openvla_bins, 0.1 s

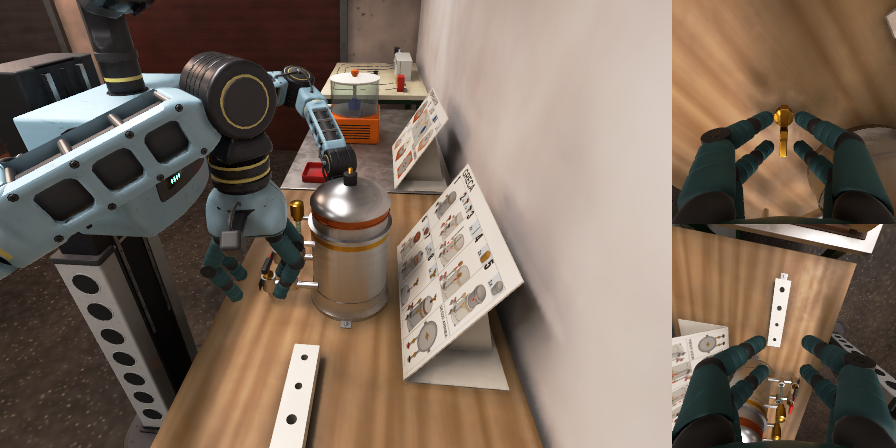R -94 68 453, 1 84 55, -100 5 -5, 36, tips 19 -26 131, 19 26 131, -19 26 131, -19 -26 131. L 13 33 1017, 2 84 55, 69 39 -61, 21, tips 19 19 131, 19 -19 131, -19 -19 131, -19 19 131. Base. Camera 634, -2 -84 -55

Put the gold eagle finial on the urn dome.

128 128 128 128 128 128 82 128 128 128 128 128 128 128 128 128 128 128 128 128 128 128 128 128 128 29 128 128 128 128 128 128 128 128 128 128 128 128 128 128 128
